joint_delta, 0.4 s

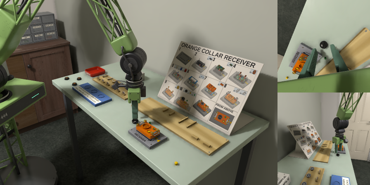R joints -6 37 116 0 27 -12, 763 77 859, 1 0 -100, -32 95 0, 40. Torso joints 589. Camera 1069 -729 1410, -30 84 -46, 94 33 -1

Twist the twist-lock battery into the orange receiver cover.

R499506503500491492500
